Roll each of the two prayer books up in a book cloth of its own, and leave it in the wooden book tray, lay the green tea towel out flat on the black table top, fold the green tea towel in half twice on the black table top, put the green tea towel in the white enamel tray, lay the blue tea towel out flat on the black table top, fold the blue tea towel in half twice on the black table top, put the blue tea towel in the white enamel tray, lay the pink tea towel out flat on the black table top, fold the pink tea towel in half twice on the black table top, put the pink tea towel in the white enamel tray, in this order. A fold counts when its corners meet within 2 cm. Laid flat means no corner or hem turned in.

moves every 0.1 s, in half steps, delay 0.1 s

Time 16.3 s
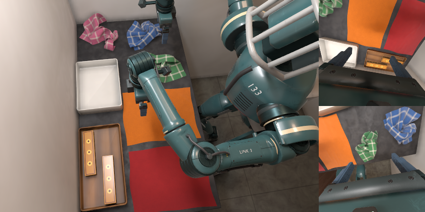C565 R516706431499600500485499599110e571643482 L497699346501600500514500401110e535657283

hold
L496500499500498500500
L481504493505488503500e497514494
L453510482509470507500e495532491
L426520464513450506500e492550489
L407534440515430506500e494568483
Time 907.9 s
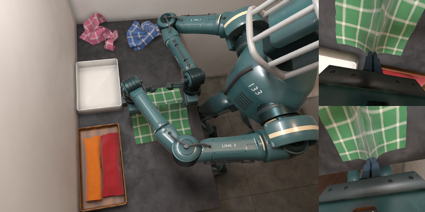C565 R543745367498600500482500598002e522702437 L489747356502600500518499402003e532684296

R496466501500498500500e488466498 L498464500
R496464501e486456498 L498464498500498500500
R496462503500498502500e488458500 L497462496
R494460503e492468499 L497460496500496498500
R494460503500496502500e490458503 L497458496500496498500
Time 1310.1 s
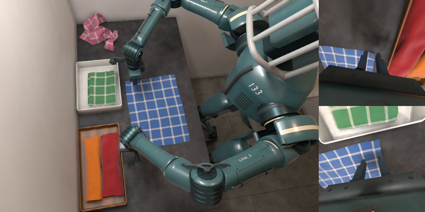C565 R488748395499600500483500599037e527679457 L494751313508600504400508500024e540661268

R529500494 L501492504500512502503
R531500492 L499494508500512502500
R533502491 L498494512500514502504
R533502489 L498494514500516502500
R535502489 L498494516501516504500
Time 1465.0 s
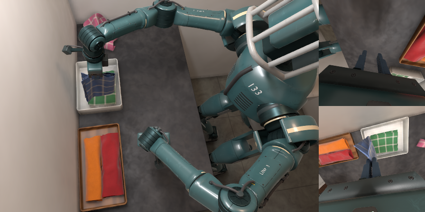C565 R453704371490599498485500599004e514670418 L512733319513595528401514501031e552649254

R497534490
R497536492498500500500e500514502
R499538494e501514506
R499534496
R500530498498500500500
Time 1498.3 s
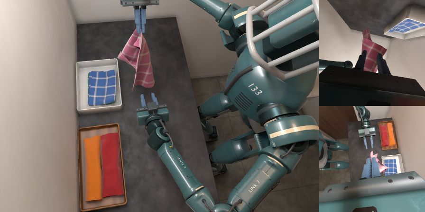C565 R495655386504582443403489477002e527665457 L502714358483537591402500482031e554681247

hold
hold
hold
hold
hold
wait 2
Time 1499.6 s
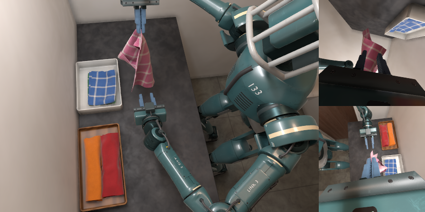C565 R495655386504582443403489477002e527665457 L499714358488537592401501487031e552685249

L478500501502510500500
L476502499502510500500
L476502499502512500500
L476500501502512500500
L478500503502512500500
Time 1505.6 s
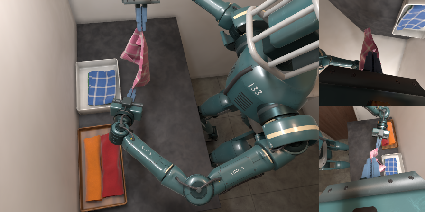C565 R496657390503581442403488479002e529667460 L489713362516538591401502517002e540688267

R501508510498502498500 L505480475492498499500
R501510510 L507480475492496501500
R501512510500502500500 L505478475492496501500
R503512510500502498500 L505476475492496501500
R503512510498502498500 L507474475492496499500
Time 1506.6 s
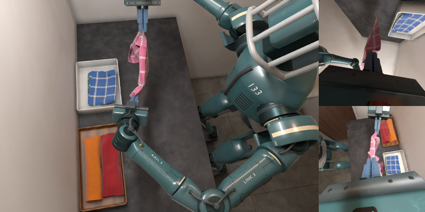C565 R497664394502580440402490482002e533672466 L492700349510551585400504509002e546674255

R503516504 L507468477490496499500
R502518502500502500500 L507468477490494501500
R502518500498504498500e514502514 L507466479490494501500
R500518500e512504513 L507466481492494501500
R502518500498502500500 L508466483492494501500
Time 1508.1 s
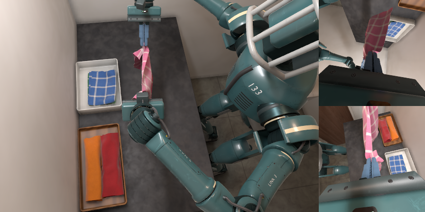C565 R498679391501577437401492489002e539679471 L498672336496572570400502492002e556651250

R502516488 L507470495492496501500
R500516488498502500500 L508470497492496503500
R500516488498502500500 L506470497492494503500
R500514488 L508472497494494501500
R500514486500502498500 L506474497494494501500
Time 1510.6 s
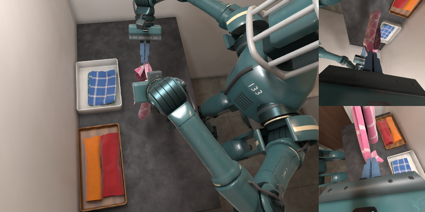C565 R498689381500576435400494494011e537683469 L502654336485581556402495480002e560636255

hold
R498498502500500500509
hold
R498500502502500500505
hold
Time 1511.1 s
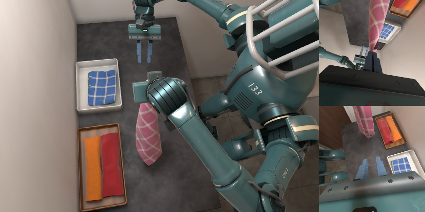C565 R498689381500576436400495494028e537683469 L502654336485581556402496480002e560636254

R500500502
R501502506498500498500
R499504508
R498506512496500499500
R500508514
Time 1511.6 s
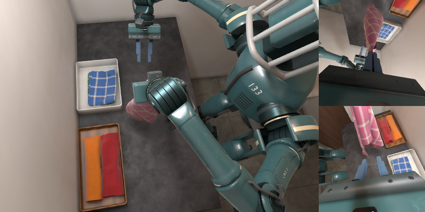C565 R498690383500575434400496494028e539684470 L502654336485581556402496480002e560636254

R500512516494502499500
R500514516492502499503
R500514516492502499500
R500514516494502499500
R500516512494502499500
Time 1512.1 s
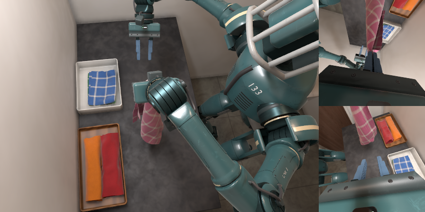C565 R498694388500571429400496496031e544686475 L502654336485581556402496480002e560636254

R499516508494502499500
R500516502494500499500
R502516500494500499500
R502520498494502499500
R502522498496502499500
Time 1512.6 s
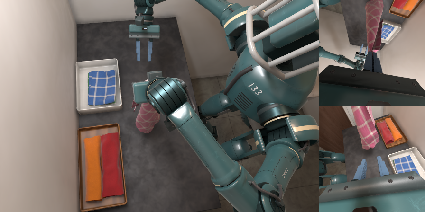C565 R498698388500567426400497498031e548688477 L502654336485581556402496480002e560636254

R501524496496500499500e509500507
R501524496494500499500
R501524496494500499500
R501528496494500499500
R501528494494500499500
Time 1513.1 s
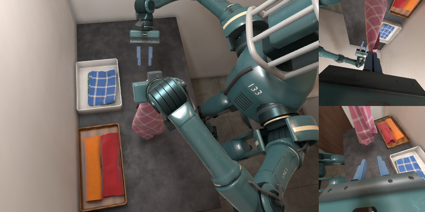C565 R498705387501563422400498498031e550689479 L502654336485581556402496480002e560637255

R501528494494500499500
R501530494496500499500
R501530496496502499500
R503530494494502499500
R503528494
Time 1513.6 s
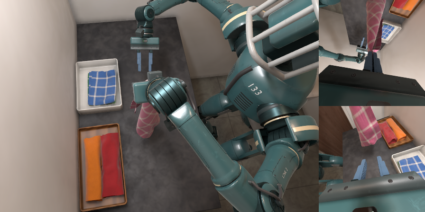C565 R498713385501559419400499499031e552692479 L502654336485581556402496480002e560637255

R501528494496500501500
R501528494496500499500
R501526494496500499500
R501524494496500501500
R501522494496500501500
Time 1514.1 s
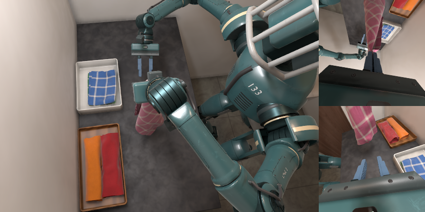C565 R499721383501555417400500499031e553696479 L502654336485581556402496480002e560637255

R501520496496500499500
R501518496
R501514496498500500500
R501512496498500500500
R500510498
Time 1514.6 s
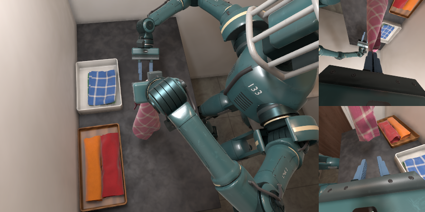C565 R499725382501553415400500498031e554698479 L502654336485581556402496480002e560637255

R500506500
hold
R500500500498500500500
hold
hold
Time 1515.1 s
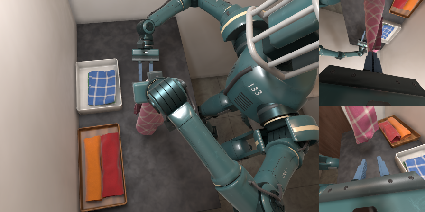C565 R499726382501552415400500498031e554698479 L502654336485581556402496480002e560637255

hold
hold
hold
hold
hold
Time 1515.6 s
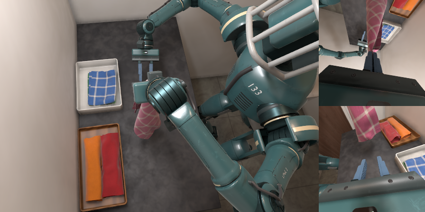C565 R499726382501552415400500498031e554698479 L502654336485581556402496480002e560637255

hold
hold
hold
hold
hold
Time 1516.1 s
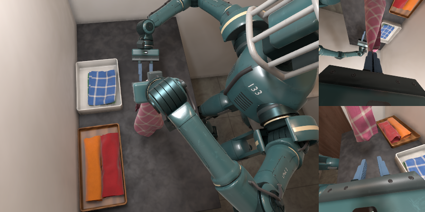C565 R499726382501552415400500498031e554698479 L502654336485581556402496480002e560637255

hold
hold
hold
hold
hold
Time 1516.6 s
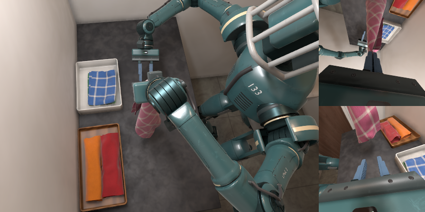C565 R499726382501552415400500498031e554698479 L502654336485581556402496480002e560637255

hold
hold
hold
hold
hold
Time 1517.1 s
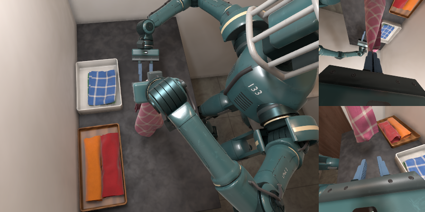C565 R499726382501552415400500498031e554698479 L502654336485581556402496480002e560637255

hold
hold
hold
hold
hold
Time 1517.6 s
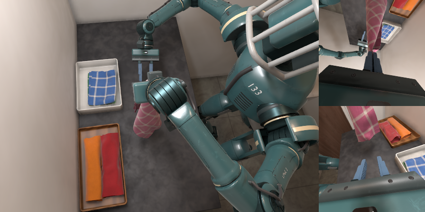C565 R499726382501552415400500498031e554698479 L502654336485581556402496480002e560637255

hold
hold
hold
hold
hold
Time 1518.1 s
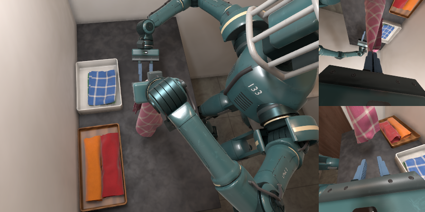C565 R499726382501552415400500498031e554698479 L502654336485581556402496480002e560637255

hold
hold
hold
hold
hold
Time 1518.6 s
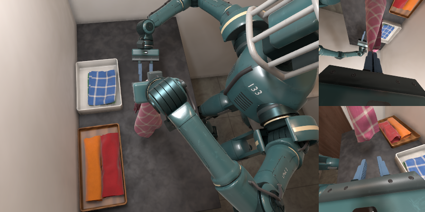C565 R499726382501552415400500498031e554698479 L502654336485581556402496480002e560637255

hold
hold
hold
hold
hold
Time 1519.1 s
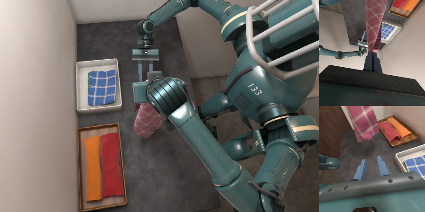C565 R499726382501552415400500498031e554698479 L502654336485581556402496480002e560637255

hold
hold
hold
hold
hold
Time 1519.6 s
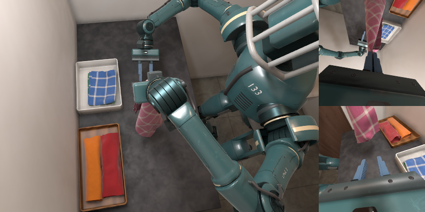C565 R499726382501552415400500498031e554698479 L502654336485581556402496480002e560637255

hold
hold
hold
hold
hold
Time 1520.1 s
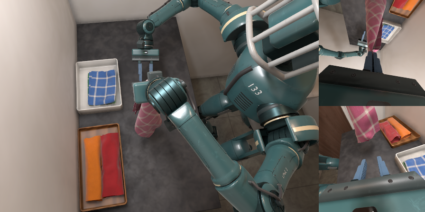C565 R499726382501552415400500498031e554698479 L502654336485581556402496480002e560637255

hold
hold
hold
hold
hold
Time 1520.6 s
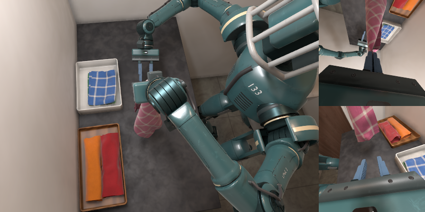C565 R499726382501552415400500498031e554698479 L502654336485581556402496480002e560637255

hold
L500500500498504502500
L502500500497508505500
L502500500497512505500
L502500500497514506500
L502502500495516507500
L504502499493518507500
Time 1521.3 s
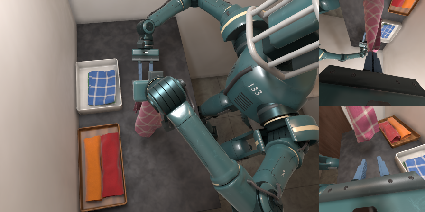C565 R499726382501552415400500498031e554698479 L503654335487583555401490492002e559637255

L504502499493520509500
L502500500495522509500
L502500500495524509500
L504502499495524511500
L506502499493524511500
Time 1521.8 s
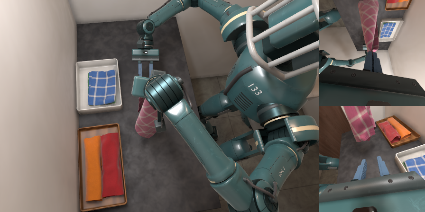C565 R499726382501552415400500498031e554698479 L504655335491584553402483511002e557638257

L504500499493526511500
L504500499493528511500
L504502499493528509500
L504502499495530509500
L504502499495530511500
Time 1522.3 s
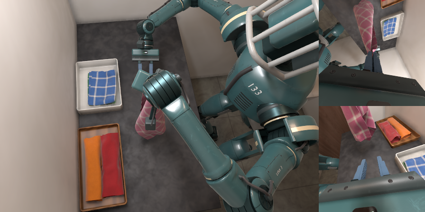C565 R499726382501552415400500498031e554698479 L505655335496587550410475537002e555639259

L504502497495530511500
L506502499495530511500
L504502499495532511500
L504502499495532511500
L504500499497532510500
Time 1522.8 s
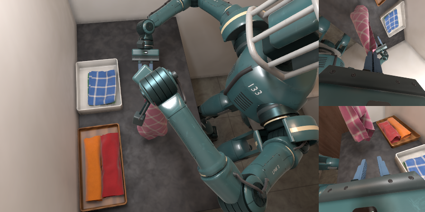C565 R499726382501552415400500498031e554698479 L506655335501588547428468562002e553640261

L506500499497532508500
L506502499497532508500
L504504499497530508500
L504502499497530508500
L504500499497530508500
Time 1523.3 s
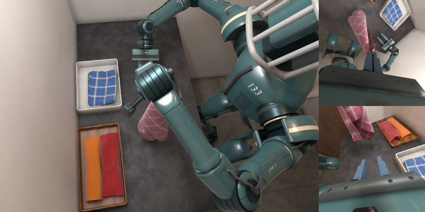C565 R499726382501552415400500498031e554698479 L507656335507590543452465581002e550641263

L504500499499530508500
L504502499499530508500
L504502497499528506500
L504500499501526506500
L504500499501526506500
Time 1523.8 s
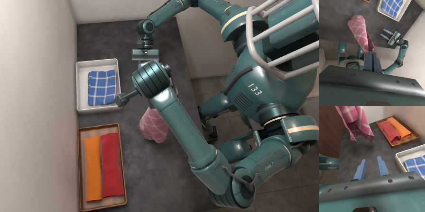C565 R499726382501552415400500498031e554698479 L508656334512591540479463591002e548642265

L504502499501526506500
L504502499501524504500
L504502499501520504500
L502500500501518504500
L502500500501518504500
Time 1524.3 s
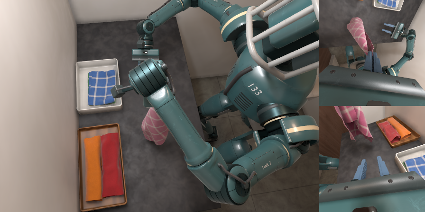C565 R499726382501552415400500498031e554698479 L509656334516591538501462592002e547643267

L502500500501516504500
L502502500501514504500
L502500500500512502500e502492502
L502500500500510502500
hold
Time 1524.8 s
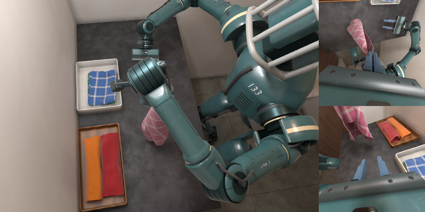C565 R499726382501552415400500498031e554698479 L510656334518592536515462591002e547643268

hold
hold
hold
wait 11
R503500494500498500500
R506500487498496498500
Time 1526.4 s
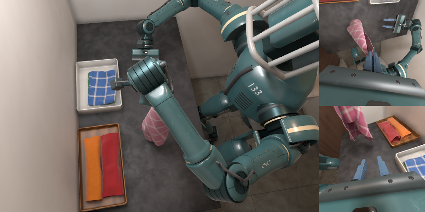C565 R499726381502552415400500498031e554698478 L510657334518592536516461591002e547643268

R510500483498494498500
R511500480496492499500
R513498476496492499500
R513500476494492499500
R514500472494490499500
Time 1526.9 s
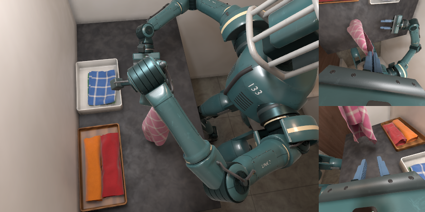C565 R503726375509548413400501490031e551701476 L510657334518592536516461591002e547643268

R514500472494490499500
R514500470494490499500
R516500470492490499500
R516500468492488499500e486512484
R516500470492488499500
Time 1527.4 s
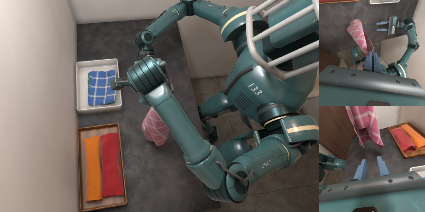C565 R507726367519542411402501480031e548706471 L510657334518592536516462591002e547643268

R514500470494490499500
R516500470494490499500
R514500472492490499500
R515500474492492499500
R513500476494492499500
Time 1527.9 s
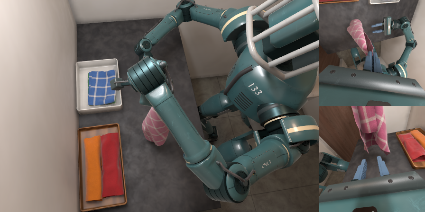C565 R510726360527536411404501472031e545710465 L510657334518592536516462591002e547643268

R511500478496492501500
R511502480496494499500
R512502482496494499500
R512504482496494499500
R510506483496494499497
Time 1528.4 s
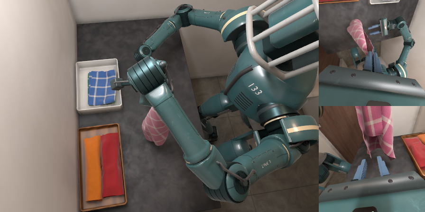C565 R514726354533532411406500465031e543714461 L510657334518592536516461591002e547643268

R510508483496492499500
R510508483496492499500
R510508485496494499500
R508508487498496498500
R507506489498496498500
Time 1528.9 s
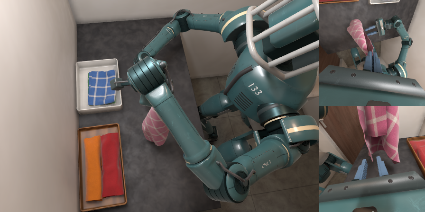C565 R516728350539529412408500460028e541717457 L510657334518592536516461591002e547643268

R503504494
R502502498
hold
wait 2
R501502496
R503504492500500500497
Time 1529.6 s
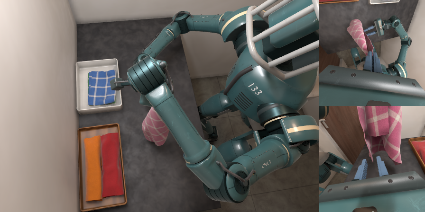C565 R517729349540528413409500459028e541718456 L510657334518592536516461591002e547643268

R504504487
R506504485e495500495
R506504485e495500495
R506504487500500500495e495502493
R505504489
